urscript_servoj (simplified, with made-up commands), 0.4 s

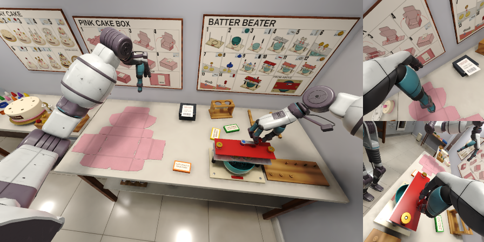R joints 85 71 -94 107 117 -58 -68, 530 -305 220, 0 1 -100, -1 100 1, 14, tips 22 40 153, 33 74 154, 8 75 154. L joints 53 39 -26 103 39 -92 28, 743 286 347, 0 0 -100, -100 0 0, 119, tips 21 13 152, 30 -130 154, 6 -130 154. Torso joints 568. Base. Camera 107 9 748, 68 8 -73, 12 -99 0
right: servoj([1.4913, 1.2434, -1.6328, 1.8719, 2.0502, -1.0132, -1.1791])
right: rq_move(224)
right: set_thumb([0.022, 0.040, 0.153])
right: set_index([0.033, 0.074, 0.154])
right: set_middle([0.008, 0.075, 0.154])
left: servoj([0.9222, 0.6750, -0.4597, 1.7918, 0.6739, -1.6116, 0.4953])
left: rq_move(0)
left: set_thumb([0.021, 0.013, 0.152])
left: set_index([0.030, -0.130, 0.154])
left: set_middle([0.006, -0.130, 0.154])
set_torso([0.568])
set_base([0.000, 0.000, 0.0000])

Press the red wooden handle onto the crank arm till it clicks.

right: servoj([1.4922, 1.2444, -1.6299, 1.8732, 2.0512, -1.0155, -1.1768])
right: rq_move(255)
right: set_thumb([0.025, 0.073, 0.139])
right: set_index([0.031, 0.058, 0.148])
right: set_middle([0.008, 0.059, 0.147])
set_base([0.000, 0.000, -0.0001])
